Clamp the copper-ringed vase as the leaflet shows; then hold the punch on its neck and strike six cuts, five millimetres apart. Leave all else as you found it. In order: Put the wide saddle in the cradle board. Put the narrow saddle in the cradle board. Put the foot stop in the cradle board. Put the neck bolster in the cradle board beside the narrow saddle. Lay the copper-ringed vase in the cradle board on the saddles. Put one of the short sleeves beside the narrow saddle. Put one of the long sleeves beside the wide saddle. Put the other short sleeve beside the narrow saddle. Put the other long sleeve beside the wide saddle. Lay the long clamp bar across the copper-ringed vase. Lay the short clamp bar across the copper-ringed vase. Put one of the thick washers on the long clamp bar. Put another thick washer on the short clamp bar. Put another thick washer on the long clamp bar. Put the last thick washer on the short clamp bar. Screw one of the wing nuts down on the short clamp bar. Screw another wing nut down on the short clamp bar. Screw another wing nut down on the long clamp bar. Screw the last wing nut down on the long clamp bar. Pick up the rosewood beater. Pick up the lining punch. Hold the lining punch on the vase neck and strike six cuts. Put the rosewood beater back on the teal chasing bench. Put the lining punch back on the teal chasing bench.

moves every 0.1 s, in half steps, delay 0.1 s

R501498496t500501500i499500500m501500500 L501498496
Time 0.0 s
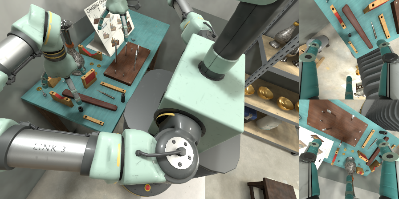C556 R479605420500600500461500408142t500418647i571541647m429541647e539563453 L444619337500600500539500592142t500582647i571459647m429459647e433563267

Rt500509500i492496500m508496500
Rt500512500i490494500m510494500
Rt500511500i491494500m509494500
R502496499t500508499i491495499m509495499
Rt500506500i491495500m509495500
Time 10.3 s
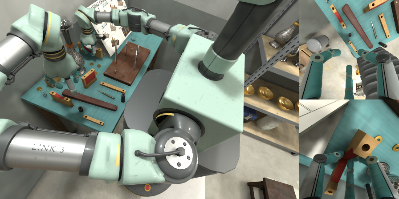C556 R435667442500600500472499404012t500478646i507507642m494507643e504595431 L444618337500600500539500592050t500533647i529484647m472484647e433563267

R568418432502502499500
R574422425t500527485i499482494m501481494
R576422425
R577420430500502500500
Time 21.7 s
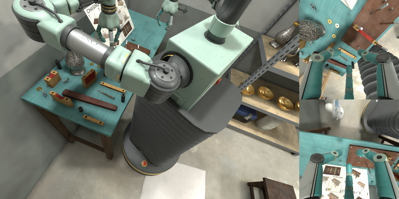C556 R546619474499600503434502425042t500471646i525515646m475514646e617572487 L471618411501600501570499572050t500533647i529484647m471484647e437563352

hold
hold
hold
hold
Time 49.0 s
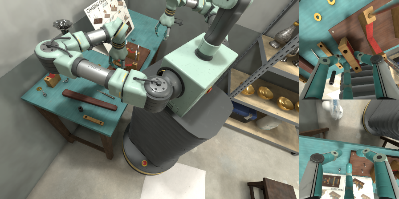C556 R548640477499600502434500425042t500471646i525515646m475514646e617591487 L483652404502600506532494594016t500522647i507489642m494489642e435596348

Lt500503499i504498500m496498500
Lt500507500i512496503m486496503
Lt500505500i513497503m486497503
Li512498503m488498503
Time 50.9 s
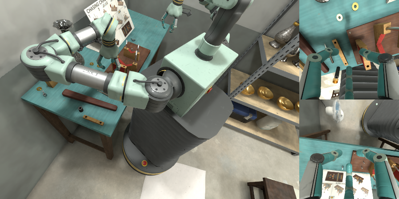C556 R556624479499600500434500425042t500471646i525515646m475514646e624584485 L470646396501600505509495599060t500538646i533481646m467481647e432592334

R504492499 L393496429498442501500
L389496435498442501500
L385496442498442499500
L383496449498442499500
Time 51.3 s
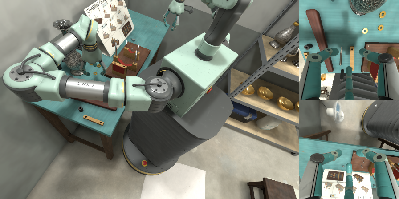C556 R557621480500600500434500425042t500471646i525515646m475514646e625583484 L452646384499600504476496597060t500538646i533481646m467481647e431592315

L378496460498442499500
L375496470498442499500
L374496476498442499500
L375496480498444501500
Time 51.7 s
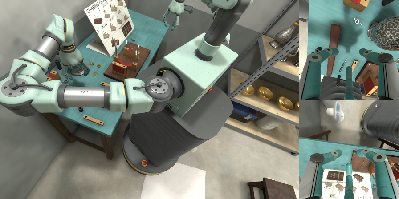C556 R557621480500600500434500425042t500471646i525515646m475514646e625583484 L431645377500600503445498583060t500538646i533481646m467481647e432592305

L374496482498444501500
L379500488498442499500
L397516507498442499500
L419536530498442499500
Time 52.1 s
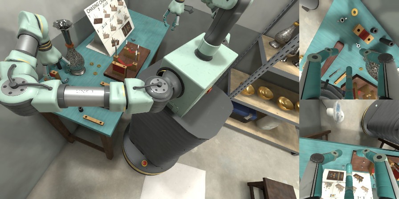C556 R557621480500600500434500425042t500471646i525515646m475514646e625583484 L410645374500600501420499561060t500538646i533481646m467481647e431592306

L451546543498452501500
L474542543499464502500
L490526528
L499510512502492501500
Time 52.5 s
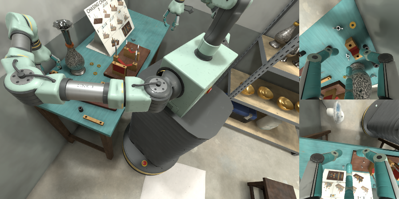C556 R557621480500600500434500425042t500471646i525515646m475514646e625583484 L399652380501600500406501534060t500538646i533481646m467481647e430595317

hold
L502498499
hold
hold
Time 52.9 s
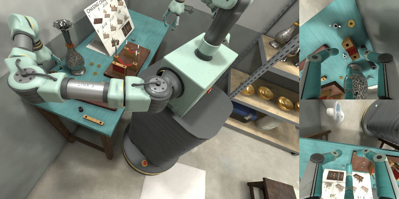C556 R557621479500600500434500425042t500471646i525515646m475514646e625583484 L398654381500600500405500531060t500538646i533481646m467481647e430596318

hold
hold
R502498501 L502496499
hold
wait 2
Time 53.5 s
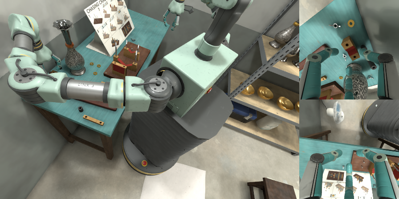C556 R557621480500600500434500425042t500471646i525515646m475514646e625583484 L398654382500600500405500531060t500538646i533481646m467481647e430596318

hold
L504518499499500502500
L504538499
L505554497
L502554499
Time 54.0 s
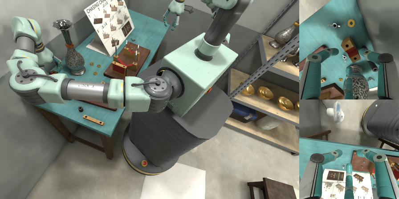C556 R557621480500600500434500425042t500471646i525515646m475514646e625583484 L399657382500600500405500531060t500538646i533481646m467481647e430598318

L502546499500498500500
L502534499
L502518499
hold
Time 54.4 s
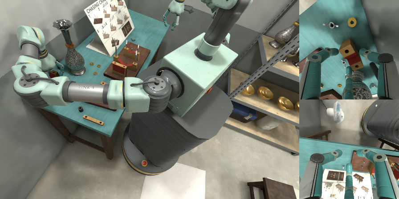C556 R557621480500600500434500425042t500471646i525515646m475514646e625583484 L399665382500600500405500530060t500538646i533481646m467481647e431602318

L501500498
hold
Lt500492500i493504500m507504500
Lt500488500i490506500m511506500
Lt500488500i490506500m511506500
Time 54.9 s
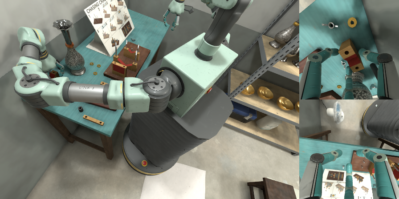C556 R557621480500600500434500425042t500471646i525515646m475514646e625583484 L399666382500600500405500530053t500534646i530482647m470483647e431603318

Lt500491500i490506500m511506500
Lt500496498i495503498m505504498
Lt500487494i486509492m514510492
L502498499t500478489i478515486m522515485
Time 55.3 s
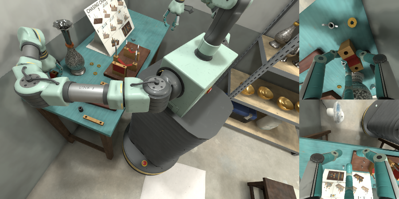C556 R557621480500600500434500425042t500471646i525515646m475514646e625583484 L399666382500600500405500530037t500528647i521486646m479486647e431603318

Lt500476488i479516486m522516485
Lt500475489i481515488m519516487
Li487515491m513515491
Lm510515492
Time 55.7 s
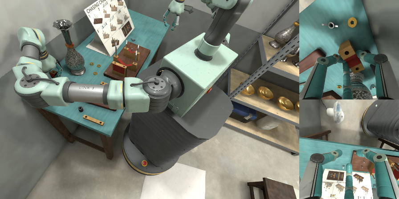C556 R557621480500600500434500425042t500471646i525515646m475514646e625583484 L399666382500600500405500530022t500527646i507487640m494487640e431603318

Li490515492
hold
hold
L502474499
L504452495500502500500
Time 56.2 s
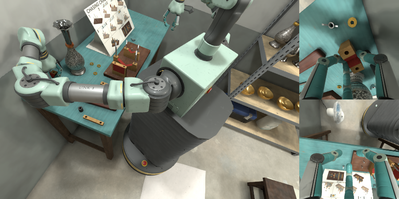C556 R557621480500600500434500425042t500471646i525515646m475514646e625583484 L399666382500600500405500530021t500527646i507488641m494487641e431603318

L516426479500506500500
L534418458499514502500i491516491m509516491
L558418439499522502500
L578426434499528502500
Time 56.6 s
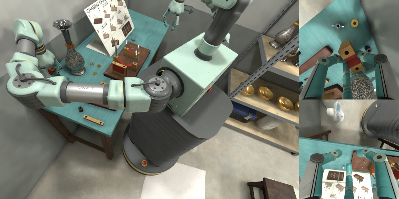C556 R557621480500600500434500425042t500471646i525515646m475514646e625583484 L402655378499600500406499535021t500528646i507488641m494488641e431598315

L598438458500532500500
R501498498 L613446496500534500500
L620454531500534500500
L621458550500534500500
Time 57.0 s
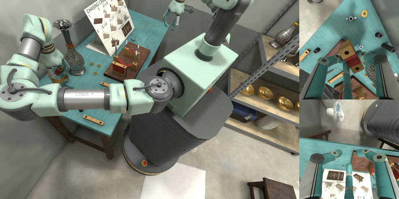C556 R557621480500600501434500425042t500471646i525515646m475514646e625583484 L418645372498600501414498551021t500528646i507488641m494488641e432593303

L621460558500532500500
L621460558500532500500i492517491m508517491
L621460558500530500500
L619460557500530500500e497488588
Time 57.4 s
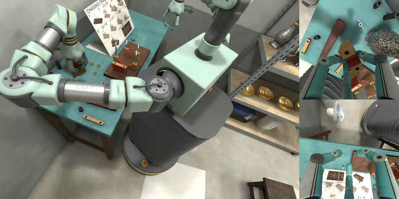C556 R557622480500600500434500425042t500471646i525515646m475514646e625583484 L438638382497600501425497567021t500528646i507488641m494488641e431589310

L619460559500530500500
L618460561501532498500
L615460565502532499500
L612460568502532501500
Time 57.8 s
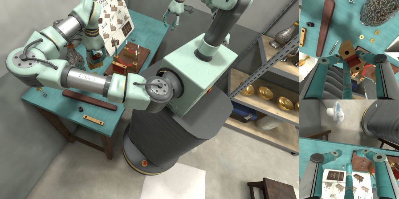C556 R557621480500600500434500425042t500471646i525515646m475514646e625583484 L458632392497600501439497579021t500528647i507488641m494488641e431587326

L608460575502530501500
L603460580502530501500
L597460587502530501500t500474488i492518491m507518491
L594460590502532501500
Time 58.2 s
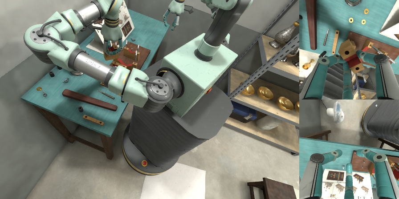C556 R557622480500600500434500425042t500471646i525515646m475514646e624583484 L476626405497600502454496589021t500528647i507488641m494488641e435581346

L591460593502532501500
L588460595502532501500
L589460593502530499500
L589460593502530499500e581470599
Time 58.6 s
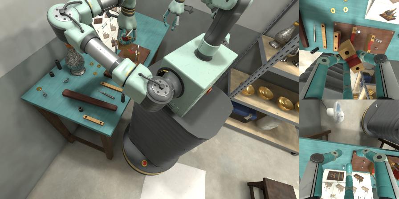C556 R557622480500600500434500425042t500471646i525515646m475514646e624583484 L491619422497600503471496596021t500528647i507488641m494488641e446575366

L588462595502530501500e586474594
L586468596502532501500
L574494599504536501500
L558524599504540499500
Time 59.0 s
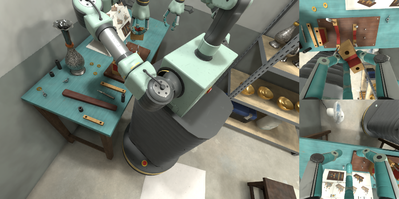C556 R557622480500600500434500425042t500471646i525515646m475514646e624583484 L506614438498600504489496599021t500528647i507488641m494488641e460569382

L528564586504540499500i494518492m507518492
L501592571504538499500
L479614554504536501500
L469620545504534501500
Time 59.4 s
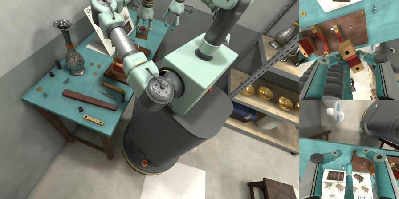C556 R558622480500600500434500425042t500471646i525515646m475514646e624583484 L511625453499600506512494599021t500528647i507488641m494488641e470573392

L467618539502530501500
L470610535502528501500
L476592527502520501500
L485572517502514501500e503558505
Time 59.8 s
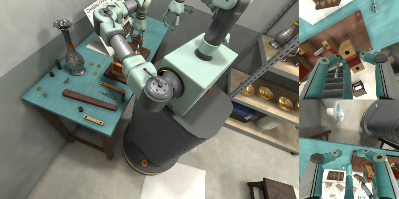C556 R557622480500600500434500425042t500471646i525515646m475514646e624583484 L506645460500600506529494595021t500528647i507488641m494488641e471586395

L493542504
Lm505518492
hold
hold
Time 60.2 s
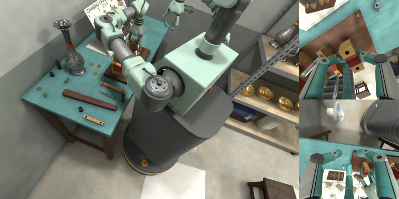C556 R557621480500600500434500425042t500471646i525515646m475514646e624582484 L504652462500600507533494594021t500528647i507488641m494488641e471593396

hold
L501496498
hold
L499502496501498498500
L498510493501498496500
L498516493
L497516495i495519492m505519492
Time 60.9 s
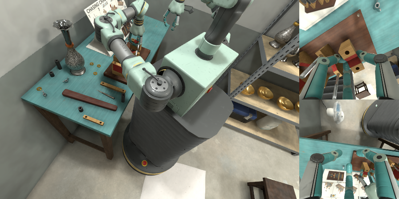C556 R557622480500600500434500425042t500471646i525515646m475514646e624582484 L504653462501600507533493594021t500528647i507488641m494488641e470594395

L499516498
L499520498
L501522498
L501524496
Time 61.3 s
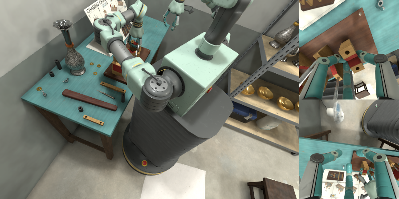C556 R557622480500600500434500425042t500471646i525515646m475514646e624582484 L504657462502600507532493594021t500528647i507489641m494488641e470596395

L501516496
hold
Lm504519493
hold
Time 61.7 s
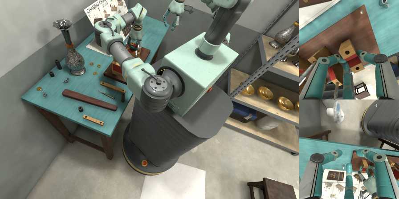C556 R557622480500600500434500425042t500471646i525515646m475514646e624582484 L504660462502600507532493594021t500528647i507489641m494488641e470599395

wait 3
L499496496
hold
hold
Li496519493m503519493
hold
hold
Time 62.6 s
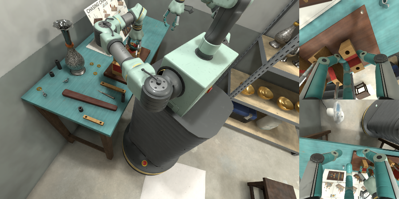C556 R557622480500600500434500425042t500471646i525515646m475514646e624582484 L504660462502600507532493594021t500529647i507489641m494489641e470598395

Lt500486495i496508497m503508497
Lt500499500i499500500m501500500
Lt500501500i501499500m499499500
Lt500502500i502499500m498499500
